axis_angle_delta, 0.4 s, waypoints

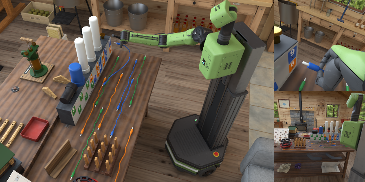R 474 -608 945, 23 -14 -96, -57 -82 -1, 0, tips 16 38 106, 19 54 107, 6 45 62, -10 43 56. Base. Camera 908 978 2345, -22 -61 -76, -94 33 0

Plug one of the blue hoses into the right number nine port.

position: 0.4 -4.0 -5.2; rotation: -0.04 -0.85 -0.52 4.6; gripper: 0.0; thumb: 0.3 1.5 -0.9; index: 0.3 -1.4 -0.9; middle: 0.0 -0.1 0.1; ring: 0.0 0.0 0.0
base: 0.0 0.0 0.0
